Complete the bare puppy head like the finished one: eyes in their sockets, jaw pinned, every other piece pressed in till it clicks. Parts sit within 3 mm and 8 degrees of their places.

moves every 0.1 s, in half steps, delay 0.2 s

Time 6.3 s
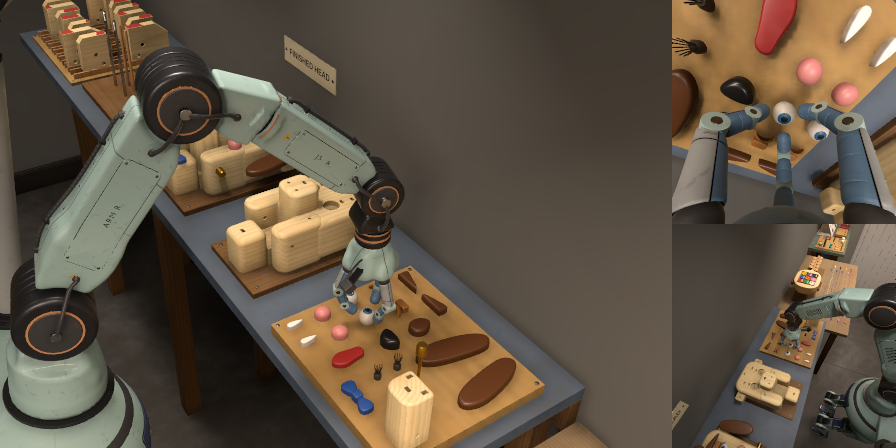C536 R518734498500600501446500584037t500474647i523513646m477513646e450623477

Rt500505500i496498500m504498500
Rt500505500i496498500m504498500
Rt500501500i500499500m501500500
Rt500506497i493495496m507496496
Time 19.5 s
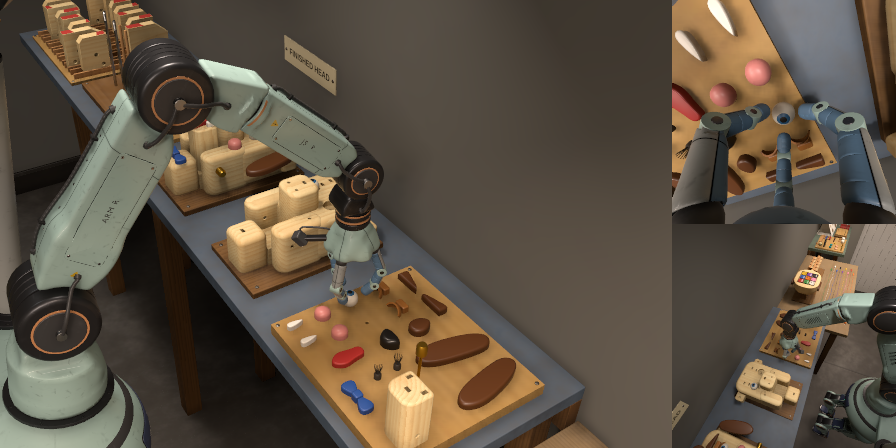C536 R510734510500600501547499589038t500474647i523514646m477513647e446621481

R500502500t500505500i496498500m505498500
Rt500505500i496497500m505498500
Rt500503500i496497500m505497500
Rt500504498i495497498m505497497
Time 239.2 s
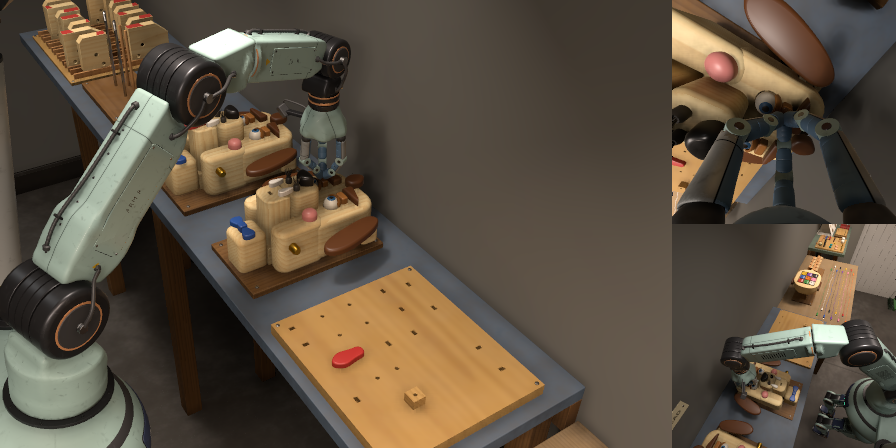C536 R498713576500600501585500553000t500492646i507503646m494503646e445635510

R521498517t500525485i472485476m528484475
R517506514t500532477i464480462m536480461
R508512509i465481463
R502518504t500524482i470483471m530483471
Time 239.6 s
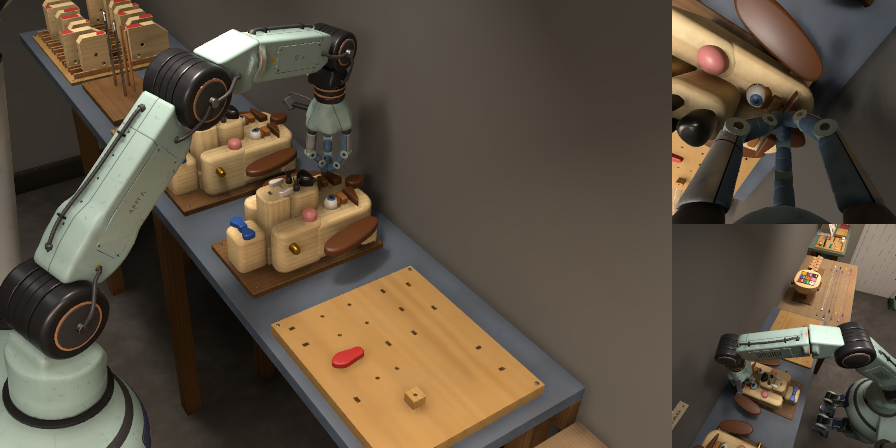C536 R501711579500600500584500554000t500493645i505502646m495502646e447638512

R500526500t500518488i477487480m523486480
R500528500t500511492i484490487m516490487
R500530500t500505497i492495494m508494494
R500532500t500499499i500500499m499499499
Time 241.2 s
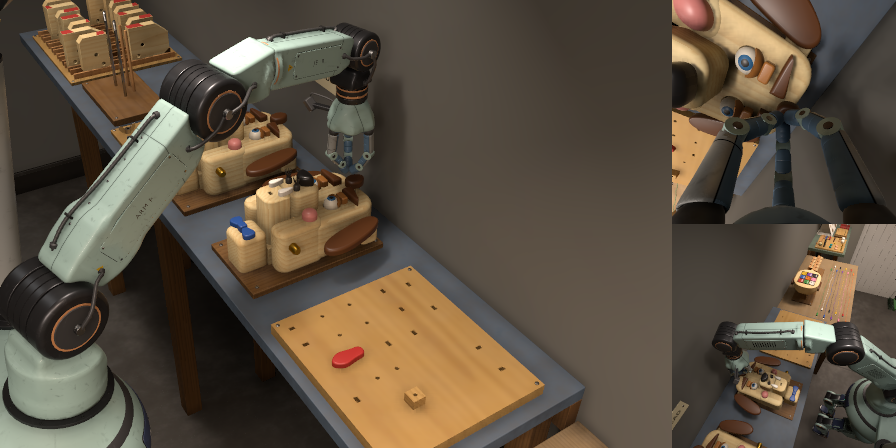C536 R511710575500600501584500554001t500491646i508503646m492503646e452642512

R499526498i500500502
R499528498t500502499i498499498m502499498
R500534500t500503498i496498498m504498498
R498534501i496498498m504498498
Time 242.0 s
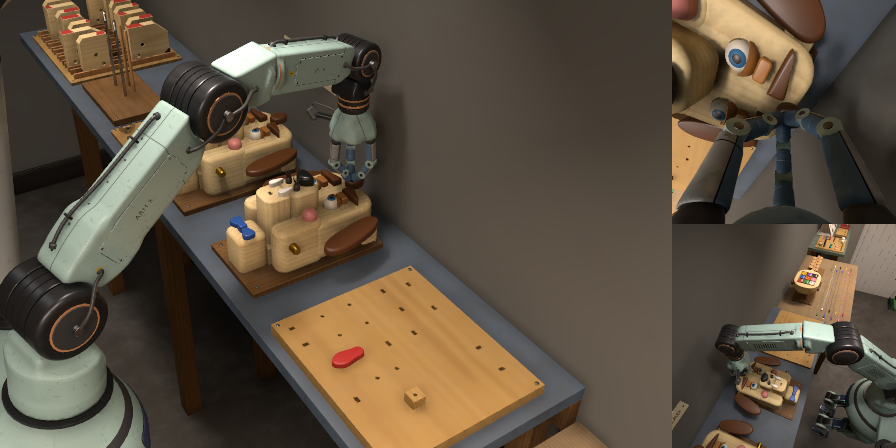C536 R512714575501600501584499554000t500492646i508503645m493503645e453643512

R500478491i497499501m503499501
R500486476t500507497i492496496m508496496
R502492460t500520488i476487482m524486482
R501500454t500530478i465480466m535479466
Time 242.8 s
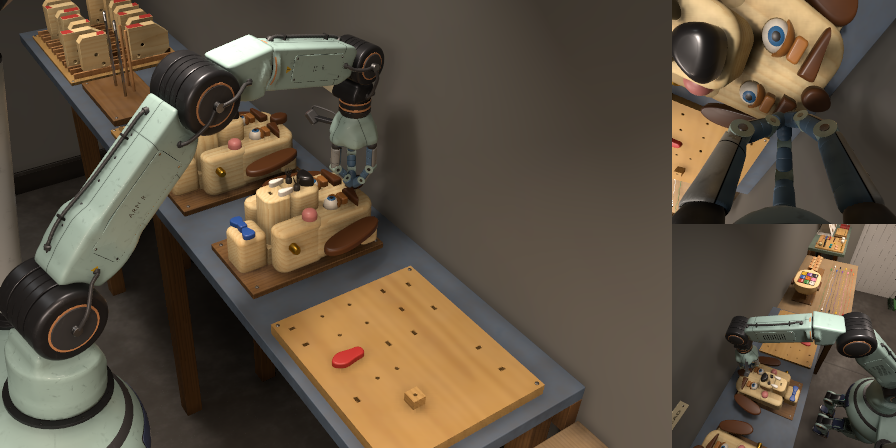C536 R512711564500600501584500554000t500495646i505503646m495503646e451636505

R500526500t500508495i489495493m510494493
R498528501t500501498i497499498m503499498
R498534501i498500498
R498534501t500502498i498499499m502499499
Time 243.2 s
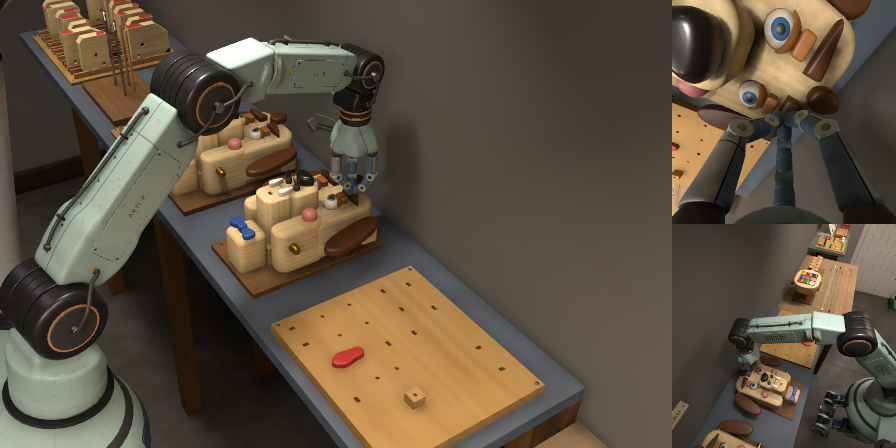C536 R512714563500600501584499554000t500494646i506503646m495504646e451635504

R498530501
R498508501t500500499i500501501m499501501
R498488501t500500501i503502502m497502502
R497480499i502501502m498501502
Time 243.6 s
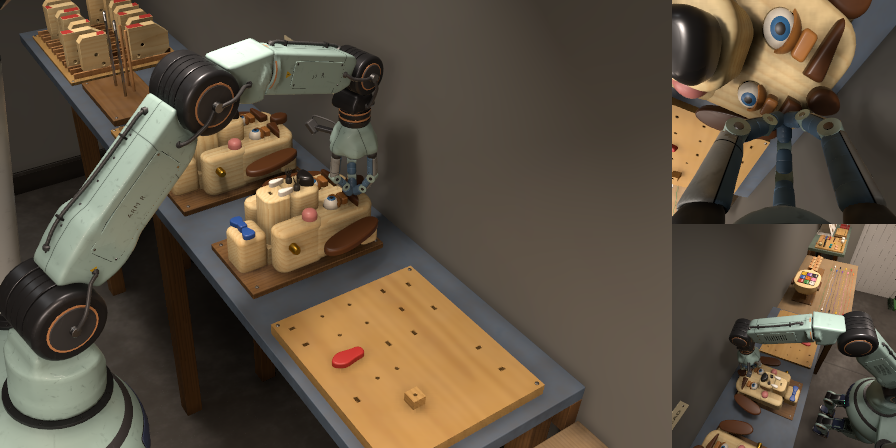C536 R512715563501600501584499553000t500493646i506504645m495504645e451635504

R491480495
R483488490t500502500i499499501m501499501
R475494489i498499500m502498500
R482502493i497498500m503498500
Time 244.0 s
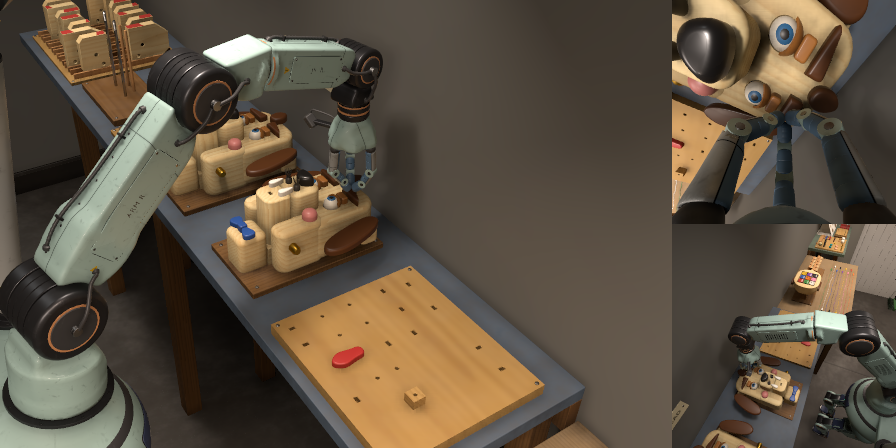C536 R511711562500600501584500554003t500492647i509505647m492505647e450634504

R489510496t500507495i491494493m509494493
R497520497t500512492i486491489m514491489
R499526498t500505497i494497496m506496496
R500530500t500503499i497499499m502498499
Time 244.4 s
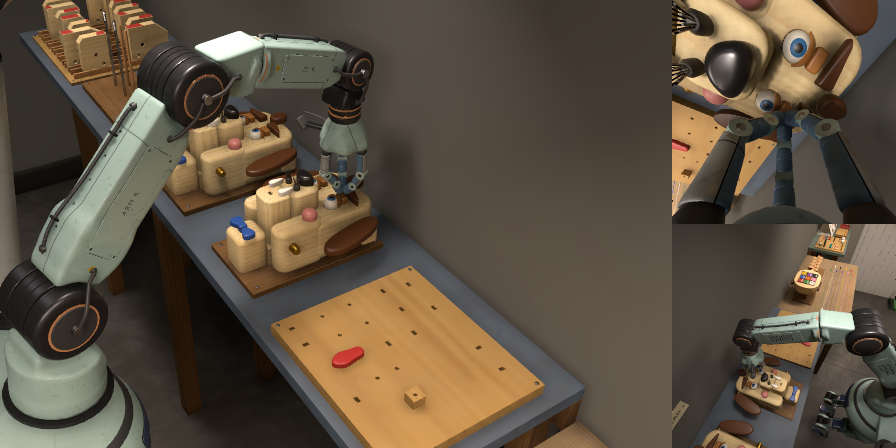C536 R507712561500600501584500554000t500493646i507504646m494504646e447631502

R498530501t500502499i498499499m502499499
R500532500t500508496i491495495m509495495
Rt500520487i477487482m523487482
Rt500526482i470483474m530483474
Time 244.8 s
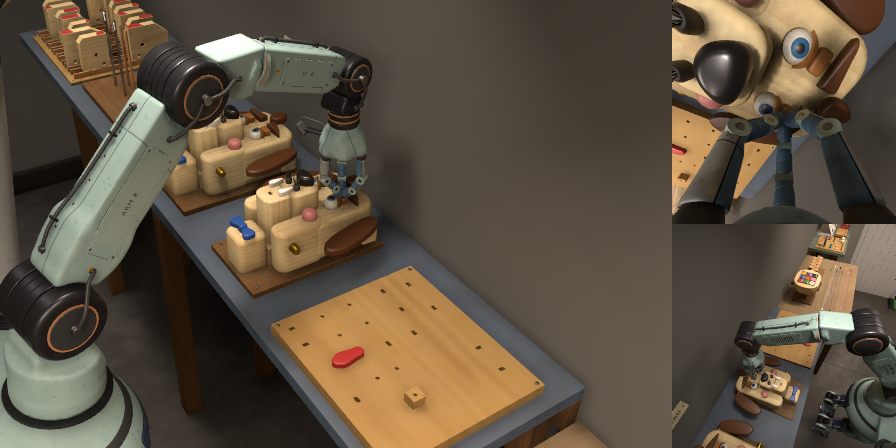C536 R507715561501600501584498553000t500494646i506504645m494504645e447631502

Rt500522486i474485480m526485480
R501524502t500520488i477487483m523486483
R501506502t500514492i483490489m517489489
R503486501t500497502i500500503m500499503
R505474498500502500500i499499502m501499502
R509472492500508500500i497498501m502498501
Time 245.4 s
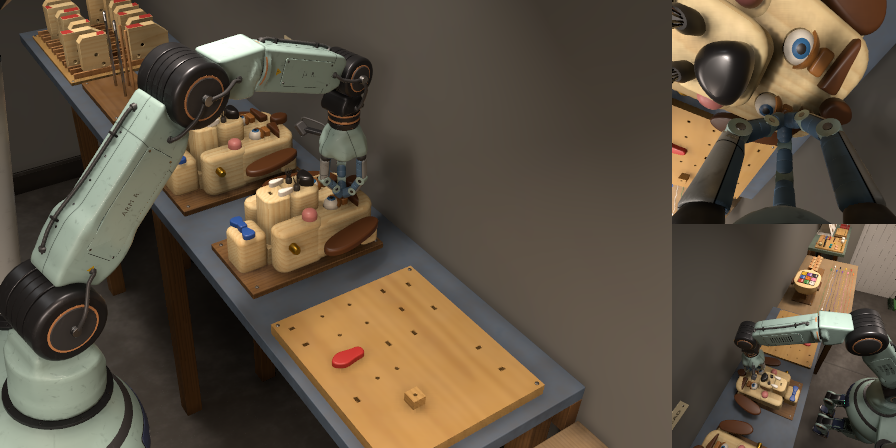C536 R507715561500600501584500553000t500494645i506503645m495504645e447631502

R521484482500516500500t500508496i491495494m509495494
R531496476500526500500t500522487i476487481m524486481
R537512470500532500500t500532477i465481465m535480464
R541526469500536500500t500533475i463480462m537479461
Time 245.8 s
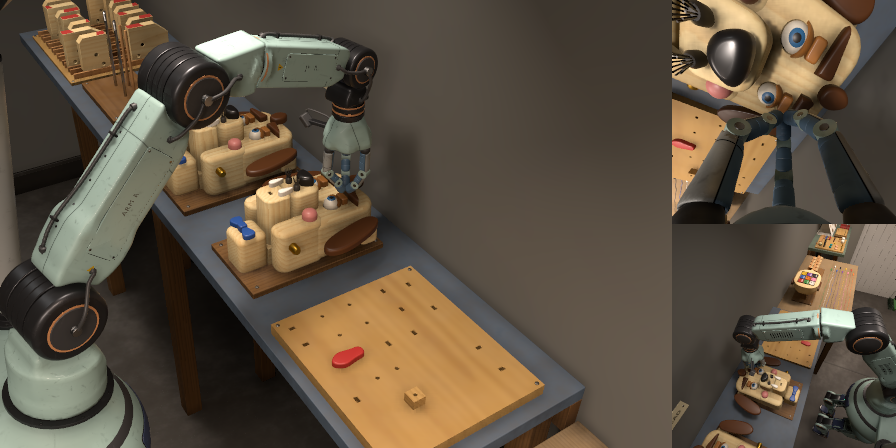C536 R509710559500600501588500548000t500491647i507503647m494503648e448631501

R534536474500536500500t500529478i467481466m534480465
R524540481500532500500t500523484i473484475m527483474
R514536487500520500500t500516488i480487482m521486482
R507530495500510500500t500510493i487492490m513491490
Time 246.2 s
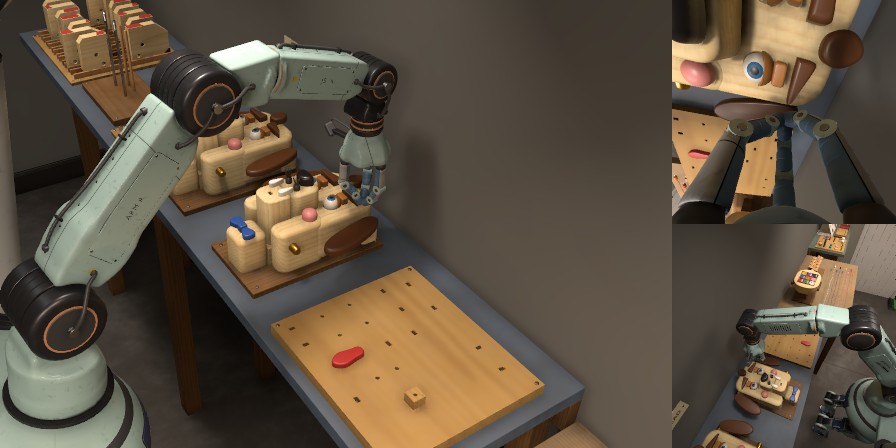C536 R518715553500600501597500524000t500495646i505503646m495503646e452633499

R502526499499506498500t500504497i495497496m505496496
R500526500t500501499i499500499m501499499
R498528501500500500500
R500534500t500513492i484491488m516491488
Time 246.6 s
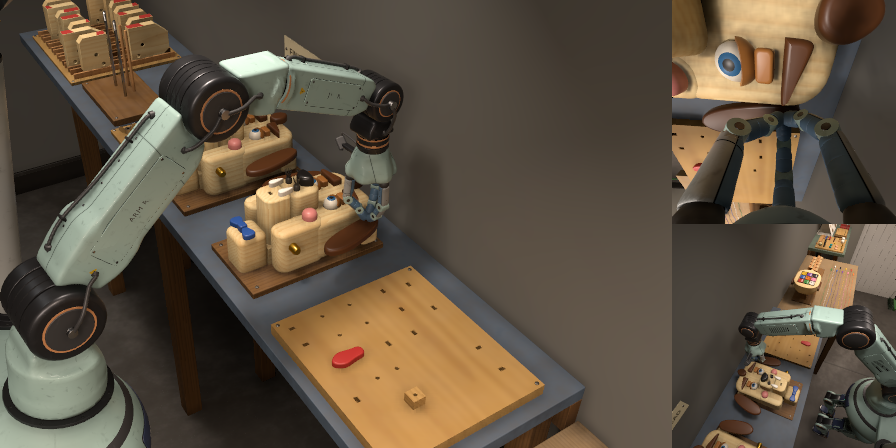C536 R520722551500600500599500513000t500493646i506503646m495503646e454635500

R500534500t500524484i471483474m529483474
R500530500t500528480i466481467m534480467
R503510501t500520487i474485478m525484478
R503488501t500498503i501500503m499499503
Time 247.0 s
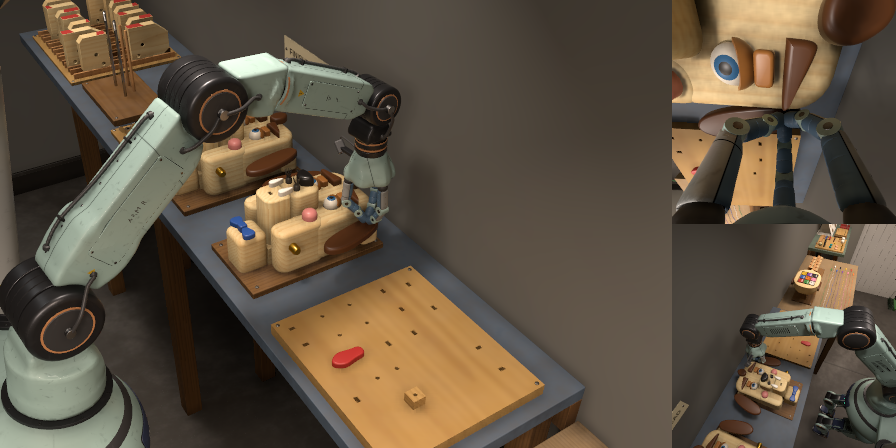C536 R519723551501600501599499512000t500494644i506503644m495504644e455635500

R502476499i500500503
R495468498t500500502i499500502m501499502
R481460495503502503500t500505497i493497496m507496496
R464450492507504506500t500519488i476487482m524486482
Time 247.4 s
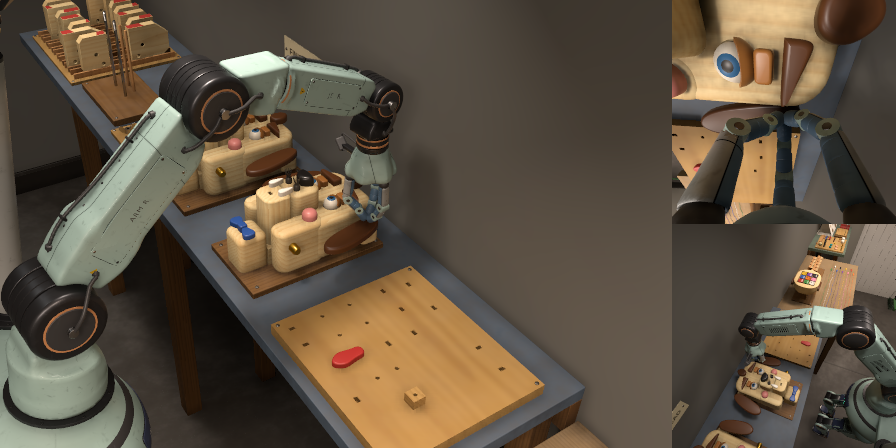C536 R520721551500600500599500513000t500492647i508504647m494504647e454635499

R445450485510506507500t500530479i465480467m535480466
R430454480512506508500t500532476i463479461m537478460
R424470481510506509500
R424486481508506509500t500525482i468483470m531481469
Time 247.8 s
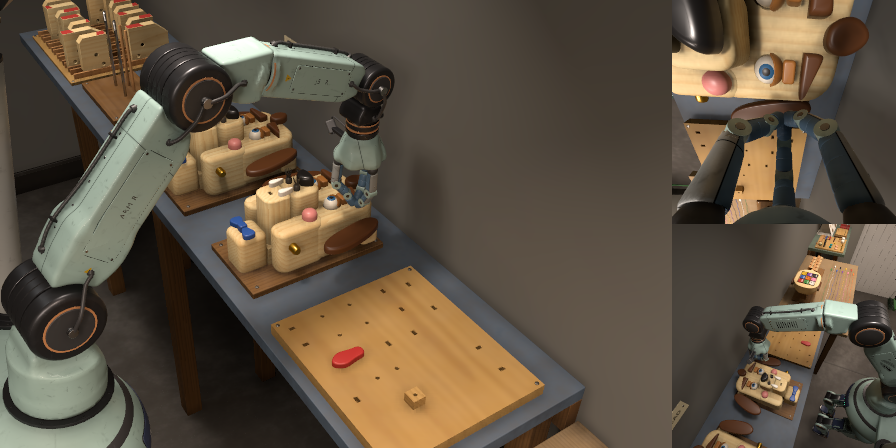C536 R512711549497600505599503510000t500494646i506503646m495503646e448627494

R437504486508506508500t500519487i475486479m525485478
R456516489507504506500t500513492i482491487m518490486
R475522493t500506496i490495493m510494493
R490524498t500500499i498499498m502498498
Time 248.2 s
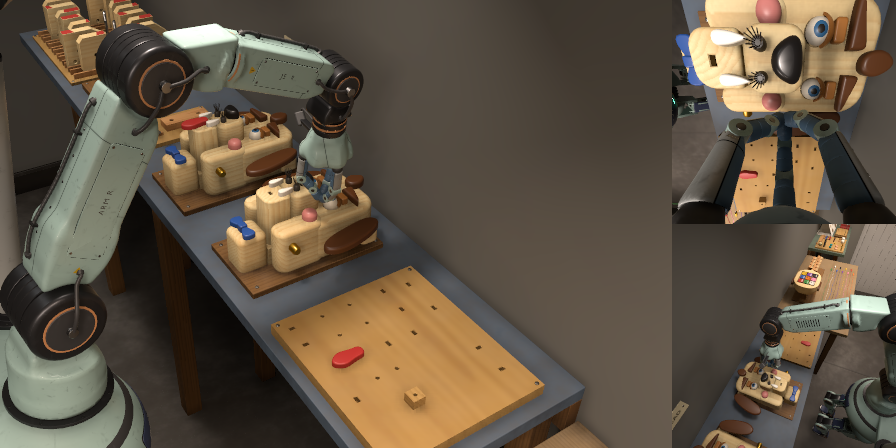C536 R495707546492599513600507506000t500494646i506503646m496504646e437618486

R498526501
R500526500t500501499
R500528500
R498534501
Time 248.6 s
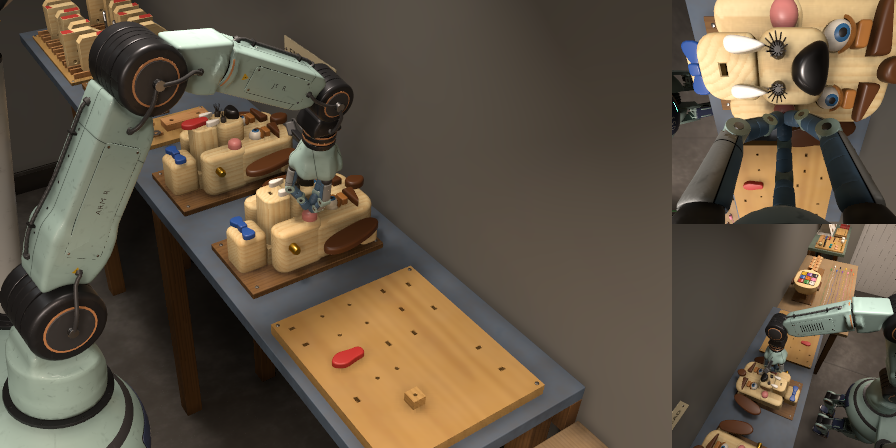C536 R492712545491598515600508505000t500492646i507503646m494504647e436617485

R496532502499500503500t500508496i489496495m509495495
R496528502t500515492i482492489m516491489
R496510502t500510495i486495493m511494493
R496488502t500501499i497501499m501500499
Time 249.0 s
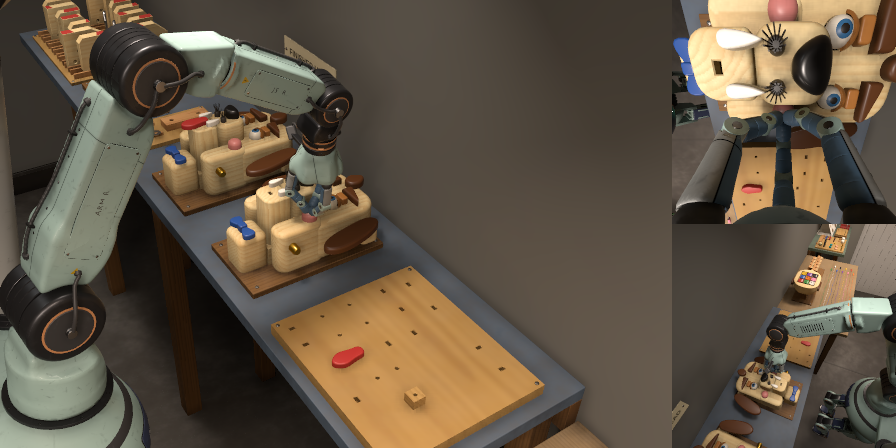C536 R492714545492598516600508505000t500491646i508502645m495502645e437618486

R498478501t500493501i505504502m493504502
R500472500t500491501i507505502m491505502
R501466497499498498500t500486501i513508501m486508501
R504456494497496497500
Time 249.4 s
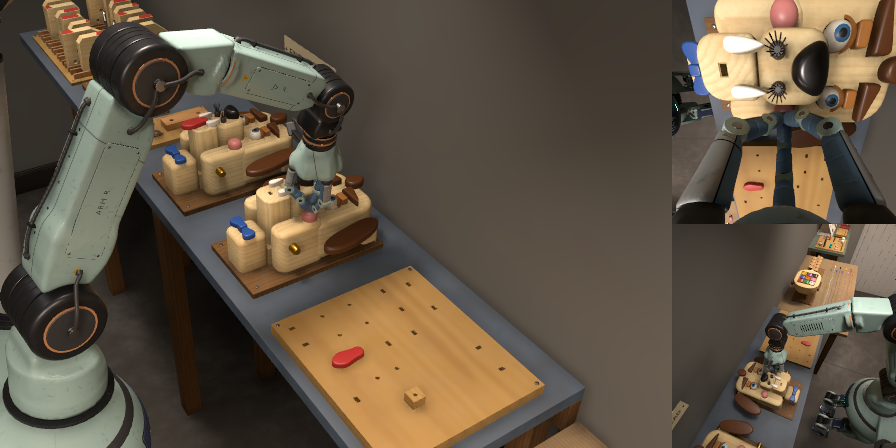C536 R492711545491598515599509505001t500491646i508504645m493504645e436617485

R507450482494488496500i507504500m493504500
R510452469490480493500
R515456460489478490500
R517460453488476488500
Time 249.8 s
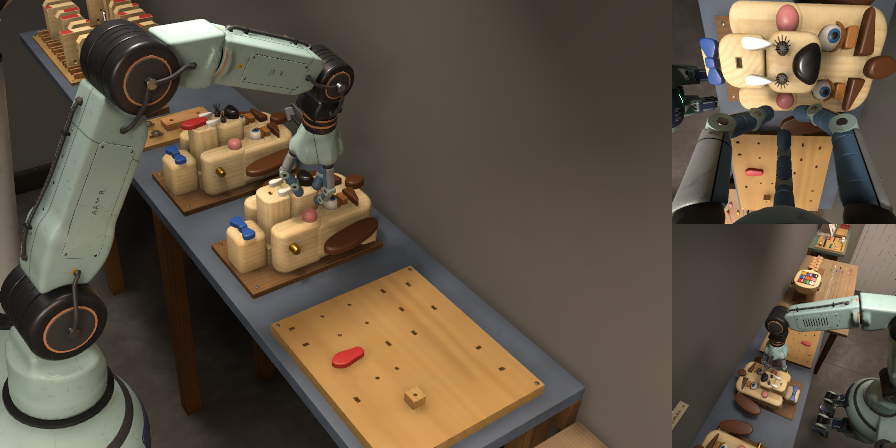C536 R493702543492599512599507510029t500478647i519511646m481511646e434616483

R514476457490480491500
R511492465491486495500
R509506476494490496500
R505512487
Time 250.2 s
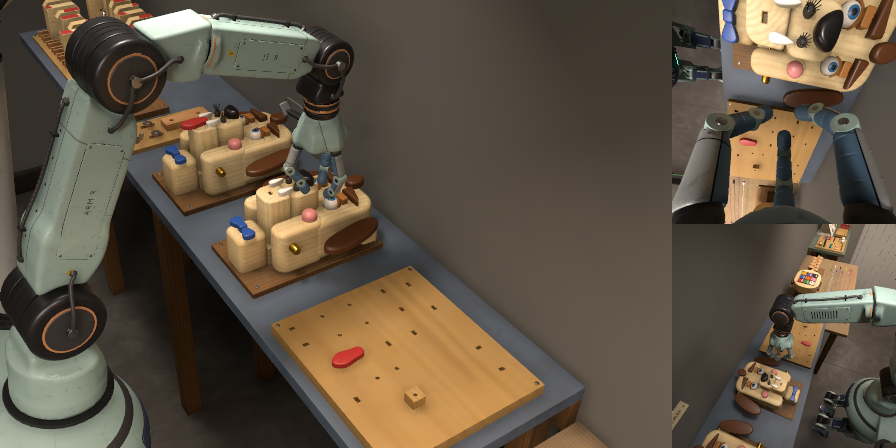C536 R496694533498600504597501525030t500477647i520511647m480512646e430613480

R502510495497498499500
hold
hold
hold
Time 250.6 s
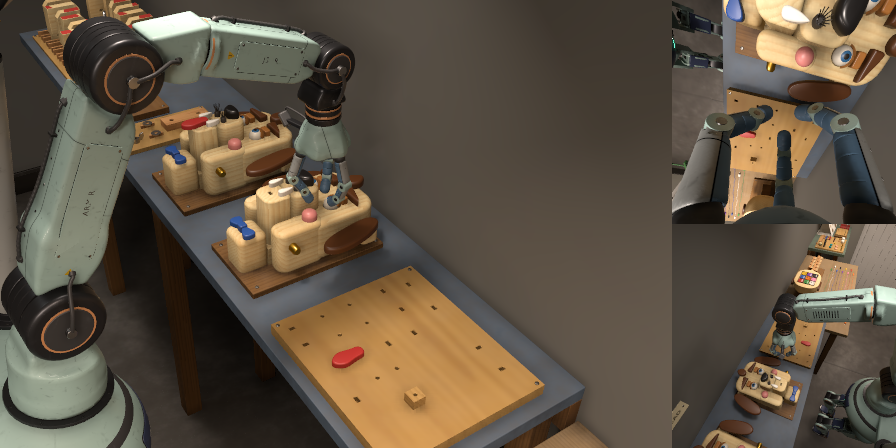C536 R497696529500600501595500530030t500477647i520511647m480512646e430613479

Ri500501500
Rt500492503i507505503m492504503
Rt500473506i524514506m476514506
Rt500453503i541523503m459523503
Rt500452498i544525498m457525498
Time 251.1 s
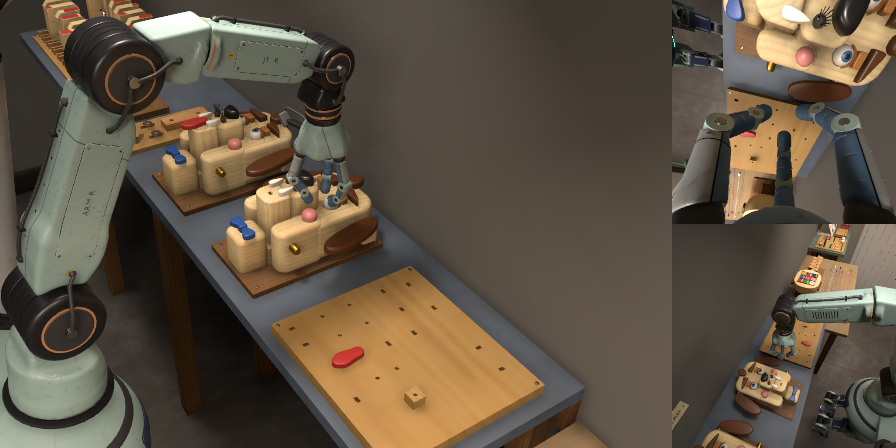C536 R497696529500600500595500530037t500473648i523513648m477513648e430613479

Ri532518494m468518494
Rt500482495
Rt500492497
hold
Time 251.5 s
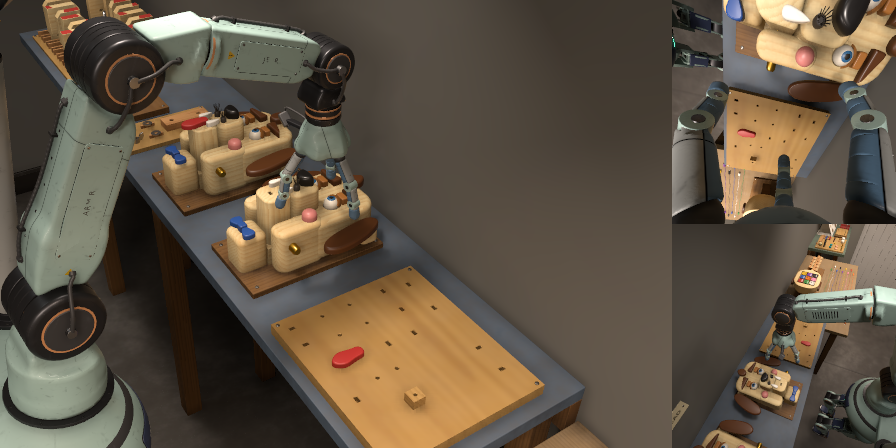C536 R497696529500600500595500530139t500423649i567539649m433539648e430613479

Rt500499500
R499500498t500506500i495497500m506497500
R502502490t500514500i489494500m511494500
R504506479t500512500m511494500
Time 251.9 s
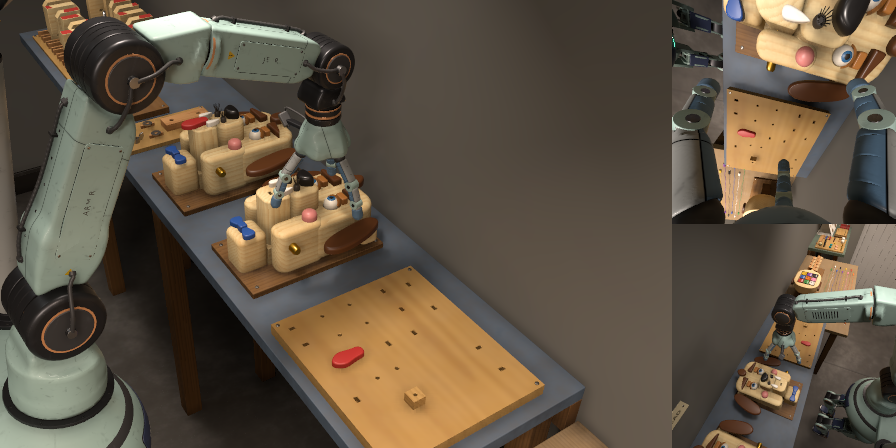C536 R497696529500600500595500530142t500417647i571541647m429541646e430613479

R507510462500498500500t500510500i490495500m510494500
R510512448500496500500t500506500i490495500m510494500
R511512441500494500500t500506500i490494500m510494500
R512514438500492500500t500505500i490494500m510494500
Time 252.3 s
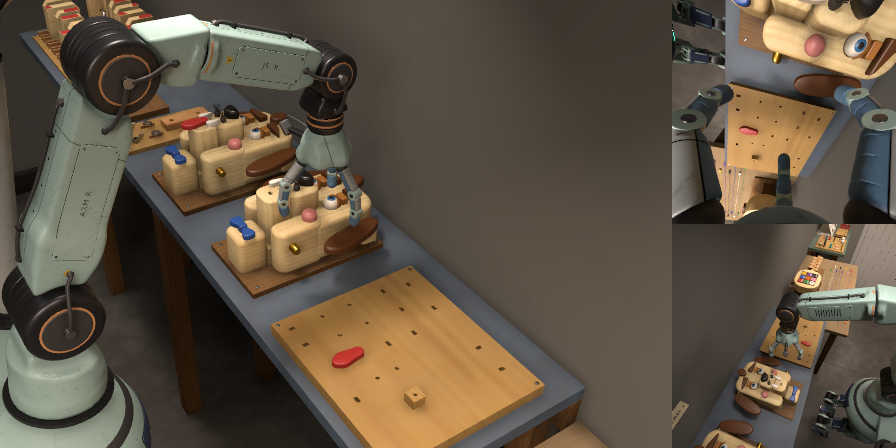C536 R498697523500600500595500531119t500432647i559534647m442533647e429613477

R513516440500492500500t500506500i490494500m510494500
R512518442500494500500t500507500i490494500m510494500
R512518442499494498500t500508500i490494500m510494499
R511520441499492498500t500509500i490494496m510494495
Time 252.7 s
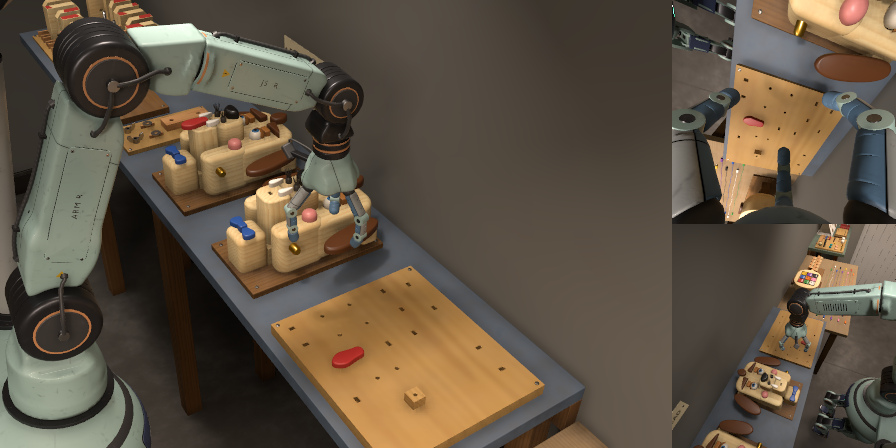C536 R500701510500600501593500536096t500439647i547527647m454526647e428611473

R512522442498492501500t500509500i490494492m511494491
R512526442498494501500t500509499i490494488m511494487
R511530445500492500500t500509498i496498494m504498494
R510530448500492500500t500512492i496498494m503498494
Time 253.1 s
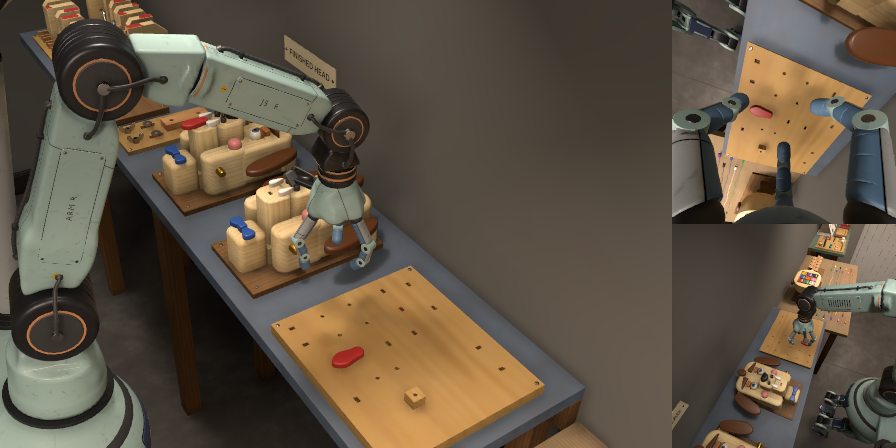C536 R503705497500600501591500541069t500449647i534519642m467519641e427611471

R509534450499494498500t500512490i497499496
R510540452497494499500t500511488
R508544455498492501500t500511496i492495496m508496496
R509548461500492500500t500499501i500500499m500501500
